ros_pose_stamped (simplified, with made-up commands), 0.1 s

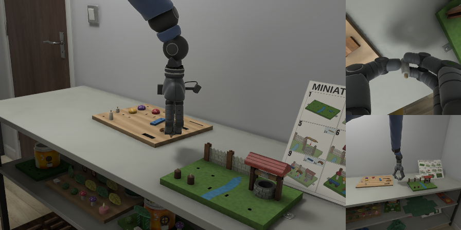R 381 -878 75, -2 2 -100, -83 -56 1, 3, tips 0 -15 158, 15 10 160, -15 12 160. Base. Camera -589 -1388 475, 85 44 -30, 47 -88 2
pose: {position: {x: 0.3814, y: -0.8779, z: 0.0747}, orientation: {x: -0.883, y: 0.469, z: 0.014, w: 0.002}}
gripper: {position: 0.0028}
thumb: {thumb_x: 0.0000, thumb_y: -0.0147, thumb_z: 0.1584}
index: {index_x: 0.0152, index_y: 0.0095, index_z: 0.1595}
middle: {middle_x: -0.0152, middle_y: 0.0118, middle_z: 0.1601}
base: {forward: 0.0000, left: 0.0000, turn_left: 0.000}

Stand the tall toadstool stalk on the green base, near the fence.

pose: {position: {x: 0.3524, y: -0.9226, z: 0.0737}, orientation: {x: -0.885, y: 0.466, z: 0.015, w: 0.002}}
gripper: {position: 0.0000}
thumb: {thumb_x: 0.0000, thumb_y: -0.0110, thumb_z: 0.1566}
index: {index_x: 0.0152, index_y: 0.0080, index_z: 0.1587}
middle: {middle_x: -0.0152, middle_y: 0.0069, middle_z: 0.1573}
